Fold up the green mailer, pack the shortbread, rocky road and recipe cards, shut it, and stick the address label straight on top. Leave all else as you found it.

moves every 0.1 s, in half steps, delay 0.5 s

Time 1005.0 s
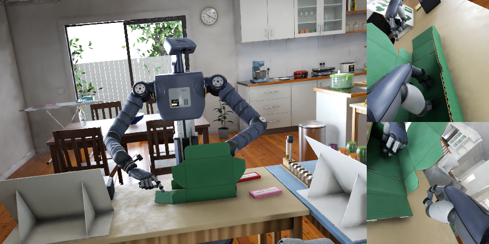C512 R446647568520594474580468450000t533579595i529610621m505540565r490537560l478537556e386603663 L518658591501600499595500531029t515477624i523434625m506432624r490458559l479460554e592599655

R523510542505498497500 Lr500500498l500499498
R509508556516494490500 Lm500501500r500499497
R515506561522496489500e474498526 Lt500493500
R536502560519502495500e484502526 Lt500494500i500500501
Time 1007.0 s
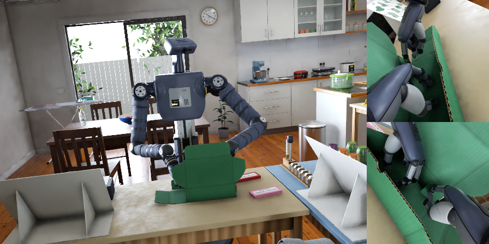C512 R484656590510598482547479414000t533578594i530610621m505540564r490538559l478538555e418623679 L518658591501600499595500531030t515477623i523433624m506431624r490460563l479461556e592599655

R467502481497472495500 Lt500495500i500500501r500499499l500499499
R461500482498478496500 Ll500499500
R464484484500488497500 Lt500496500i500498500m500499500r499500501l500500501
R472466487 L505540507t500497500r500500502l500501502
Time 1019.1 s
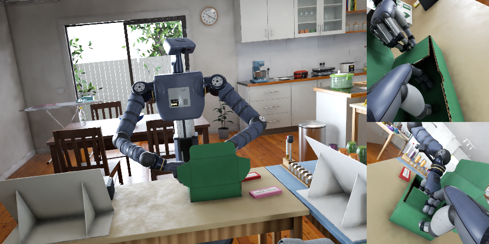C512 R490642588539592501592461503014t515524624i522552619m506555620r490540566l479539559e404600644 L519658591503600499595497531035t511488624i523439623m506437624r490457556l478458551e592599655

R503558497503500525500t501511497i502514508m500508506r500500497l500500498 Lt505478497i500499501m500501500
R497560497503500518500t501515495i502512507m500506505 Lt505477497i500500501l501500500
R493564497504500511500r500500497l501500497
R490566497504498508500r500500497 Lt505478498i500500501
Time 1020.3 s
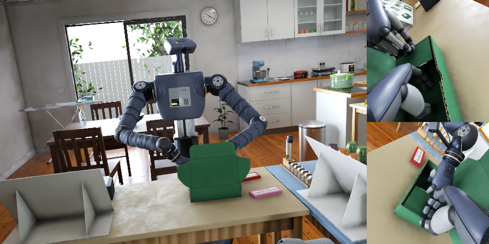C512 R493643588502600498600498504005t515528624i521549616m505547617r490540560l479540554e409591634 L520658592503600499595498532030t511482624i523436624m506437624r490457556l478459551e592599655

R503522500501500498500r500500501l500500501 Li501490502m500491502
R500522500502502488500t500501500i501509503m500508503r500500502l501500502 L499506502t500508502i501489502m500490502
R496522499503504477500t499492500i501515503m500517503r500498503l500500503 L502506501t500508501i501489502m500490501r500500502
R493524499504504470500t499484501i501515502m500522503r500499506l500499503 L500504500t500507501i501490502m501492501r500500502l500500502
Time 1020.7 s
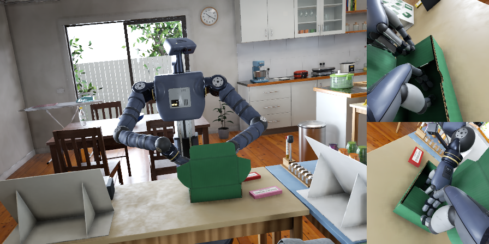C512 R492642586503600499600497504004t516535623i522556621m506552621r490541558l479540552e408591634 L520658590502600499595498532016t515468623i523438624m506438624r490457556l478459551e593599655

R493528499503502464500t500483501i500511500m500517501 L500504500r500500502
R493532499502502466500t500482501m500513500l500500502 L503502500t500501500r500500502l500500502
R494538501501500470500t500480502m500508500r500500502l500500502 L504504498t500498500m500503500
R499542502503500477500t499478502 L505514497i500498500m500505500
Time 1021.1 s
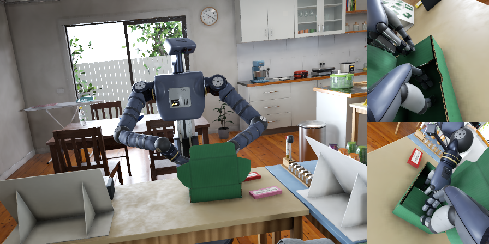C512 R493641586509600499600491503010t516534624i523562624m506556623r490541560l479541554e407593637 L520658590502600499595499532027t515474624i523432625m506431625r490459563l479461557e593599655

R506536499504500483500t500487501m500499500 L504524495500500500500t500498500i500500499
R507516498500500490500t500502500m500496500l501500501 L506534499i499500500
R507514498t500507500 L506542499i499501501m499501500
R507514495501500506500i500500501 L504544501i499502501
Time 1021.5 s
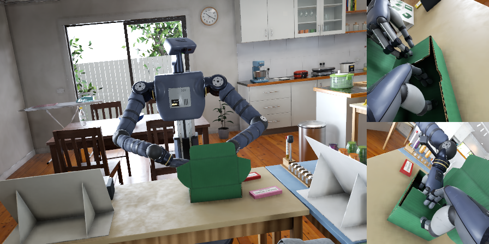C512 R493641586531595499595469501031t516530622i524575625m506576625r490540565l478540557e405599642 L520657591502600499595498531039t515479625i524426626m507425626r490459565l479461559e593598655

R508514493501500508500t500504500m500498500l500499501 L507544501t499497500
R508512493500500510500t500505500i500498500
R508510493500500510500t500508500i500497500m500497500r500501498l500500499 Lt499495500i499501501m500498500
Rr500500497l501500497 Lt499494499i499501500
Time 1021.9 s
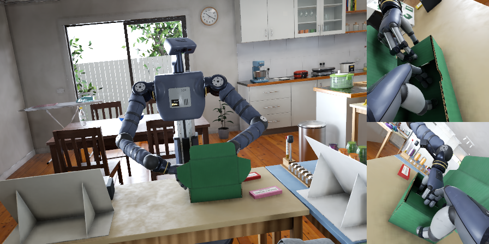C512 R494646587544590500590456502050t515512624i523576625m506578625r490540566l479540559e408604646 L520658590501600498595500531035t516478625i525426625m507430625r490459565l479461560e593599655

R508508493r500500497 Li499502500m501497500
R508508493502500501500i500499499r500500497l500500498 Lt499493499m501496500
Rr500500497l500501498 Lt499492499i498502500
Rr500500497l500501498 Lt499491499
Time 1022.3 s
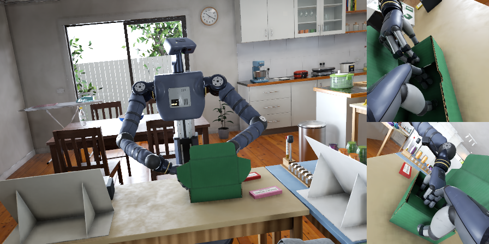C512 R495648587539592500592461502047t515514624i523576626m506576625r490540566l478539560e408603645 L520658590501600499595500531034t515480625i524428626m506432625r490459565l479461560e592599655

R505508494502500501500t501508499i500499500m500499500r500501498l500501498 Li498503500m501496500
R504510498502500510500e496488489 L510544500t499491499
R504514501504500521500r500501501l500500501 Lt499490499i498504500
R504514501503500525500 L510544500
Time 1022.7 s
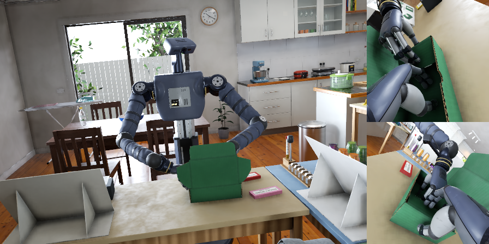C512 R495648587537593500593463502045t515515624i523575626m506575625r490540563l479539557e408602645 L520658590501600499595500532035t515480624i524428625m506432625r490459565l479461560e592599655

R504514501501500524500t502507500i500497500m500496499r500500502l501499502 Lt499489499i498505500m499502500
R503514497501500524500 Lt500488499
R501514496501500524500i500496500m500496500 Li499506500
R499514494501500521500t502506500i500496500m500496500 Lt500487498
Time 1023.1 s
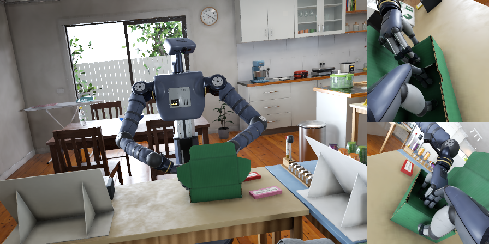C512 R494648587532595500595468501043t514517624i523574625m506575625r490541560l478541554e408600642 L520658590501600499595500531036t515479624i524428625m507428625r490459565l479461560e593599655

R497512495502500517500t502506499m500496499 L508544499i499507500
R495510493t501506499i500496499m500496499 Lt500486498
R494510495502500501500i500496499m500495499 Li498507500
R492508494500500497500
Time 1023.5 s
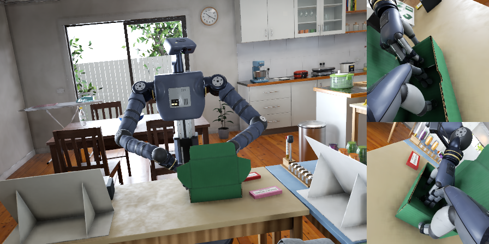C512 R494650588516599500599484501039t514520624i523573625m506574625r490541562l479540556e408597639 L520658590501600499595500531035t515479625i524428625m506429625r490459565l479461560e592599655

R493506492t500503500i500496500 Lt500487498i498507499
R493504492501500498500t500503500i500496500
R496504492t500504500
Rt500504499m500496499 Lt501490498
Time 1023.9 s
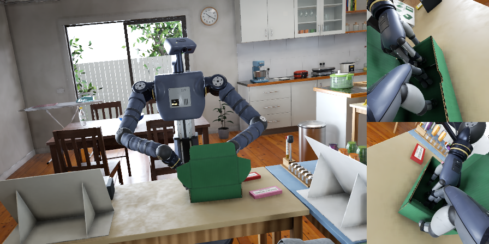C512 R493651588505600501600495501031t515524624i523570625m506571624r490541562l479540556e410595637 L520658590500600499595500531034t515478625i524429626m506430625r490459565l479461560e592599655

Rt500504499i499495499m500495499
Rt500505499m500495499 Lt501491498
R501504493t500506499i499494499m500495499r500500499l500500499 L514544501t502492498
Rt500507498m500495499 Lt502494499
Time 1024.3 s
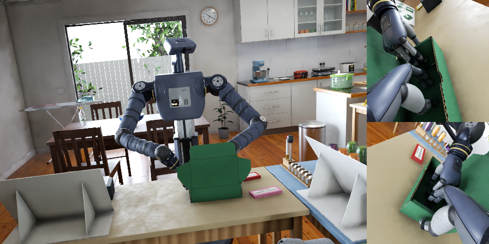C512 R492652588507600500600493501026t516527624i524569625m506569624r490541562l479540556e409595638 L519658590500600499595500531030t514475624i524430626m506430625r490459565l479461560e592599655

Rt500508498i500494499m500494499
Rt500510498i500494499m500494499l500501499 Lt501498500
Rt501510497i500494498m500494498r500501499 Lt501500500
Rt501512497i499493498m499493498 Lt502501500
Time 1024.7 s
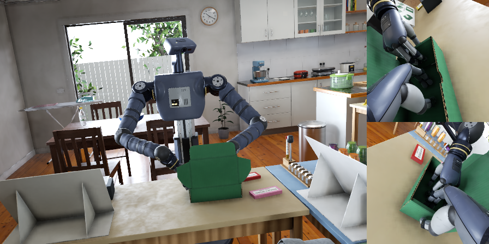C512 R492652588507600501600493501023t516530623i523567625m506567624r490541562l479540556e409595638 L519658590500600499595501531028t514473624i524430626m506430625r490459565l479461560e592599655

R502502494t501514496i499492498m499492497 Lt502502501i499505500
R501502496r499500499l500500499 Lt502503501
R500500497t501516495i499491498m500491497 Lt502504502i499504500
R500500497t501517494i499490497m500490496r500500498 Lt502505502i498503500
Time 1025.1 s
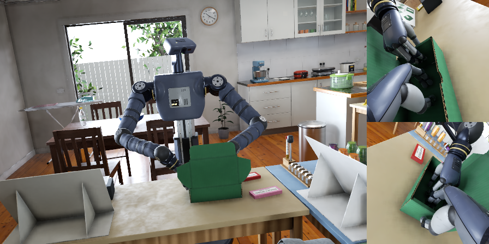C512 R492652588507600501600493501018t516532623i524564625m506564625r490541561l479540555e409595638 L519658590499600498595501531024t515470623i524431625m506430625r490459565l479461560e592599655

R500500497t502518494i498489497m500489496 Lt501506502
Rt502519493i498488496m499488495l501500499 Lt501508502
R500500497t502520493r500501499 Lt501509502
Rt502521492i498487496m499487495 Lt501511502i499502500
R498500496t503522491m500486494l500501499 L513544503t501512502
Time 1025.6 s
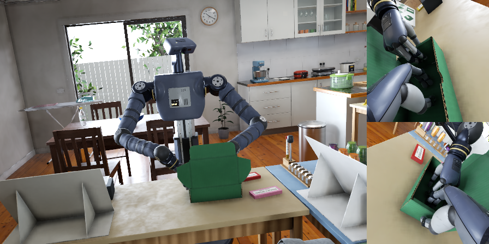C512 R491651588507600500600493501016t515533623i524563625m506564625r490541559l478541554e408595638 L519658590499600499595501531025t515470623i524431625m506430625r490459565l479461560e592599655

Rt503523491i498486495r500500499 Lt501513502
Rt503524491m500485494 Lt501514502i499500500
R500498497t503525490i498485495m499485493l500500499 Lt500514502
R500496497 Lt500515502i499499500
Rt503526489m499484493r499501499 Lt500516502i499498500
Lt499517502i500498501m500500501
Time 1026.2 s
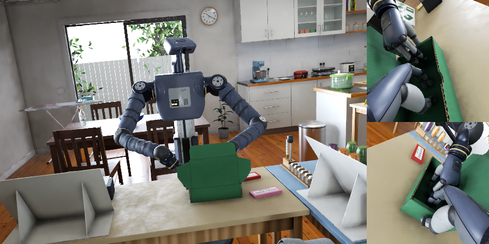C512 R491651588507600501600493501015t515533623i523563626m506564625r490542558l479541552e408595638 L519658589500600498595501531025t516471623i523433625m506430625r490459565l479461560e592599655

L518542507t499518503i500497502
Ri499484494m499483492 Lt499518503
Lt498519503i500495502
R501496496 Lt498520502
Lt498522502i500494501
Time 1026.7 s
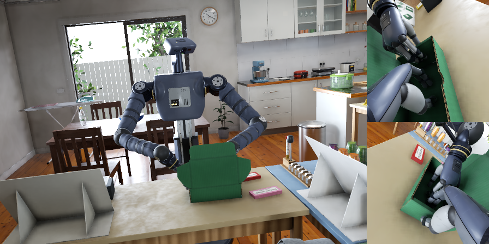C512 R491651588507600501600493501015t515534623i523563626m506564625r490543557l478541551e408595638 L519658589501600499595500531025t516472623i523433624m506430625r490459565l479461560e592599655

R500494497 Li501494501
Lt497524501i501493501
R501494496 Lt497525501i501493501
Lt496526501i501492501
